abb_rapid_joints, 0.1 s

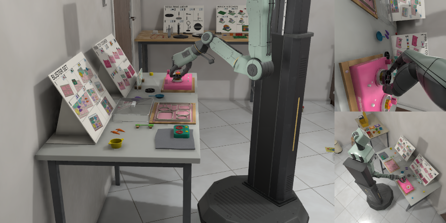R joints 86 -13 124 30 -71 -89, 204 -419 80, -9 -59 -80, 99 -15 0, 29, tips 19 23 149, 19 90 150, 8 54 76, -13 52 67. Torso joints 679. Base. Camera 1319 1229 601, -50 -79 -35, -84 54 -1
MoveAbsJ [85.6,-12.6,123.7,30.3,-70.7,-89.2], vmax, fine, tool0;
g_MoveTo 29.1;
Set_thumb [18.7,23.4,148.6];
Set_index [19.0,89.6,150.2];
Set_middle [8.3,53.6,76.3];
Set_ring [-13.4,51.5,67.2];
Set_torso [679.2];
Set_base [0.0,0.0,0.0];

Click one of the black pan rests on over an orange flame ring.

MoveAbsJ [85.6,-12.4,124.2,30.2,-71.2,-88.9], vmax, fine, tool0;
g_MoveTo 30.0;
Set_thumb [18.9,22.5,148.6];
Set_index [19.0,90.6,150.3];
Set_middle [8.3,53.1,76.6];
Set_ring [-13.4,51.1,67.2];
